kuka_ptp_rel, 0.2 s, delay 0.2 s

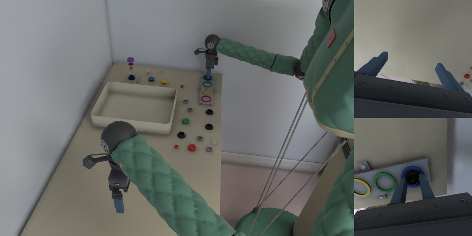R joints -12 31 22 99 34 -97 -14, 493 -667 833, 0 1 -100, 0 -100 -1, 28. L joints 47 57 -54 108 68 -94 43, 716 368 1075, 0 0 -100, 0 -100 0, 110. Torso joints 916. Base. Camera 543 867 1803, 6 -75 -65, -99 -12 4

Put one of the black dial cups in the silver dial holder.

R: GRIP(43.5)
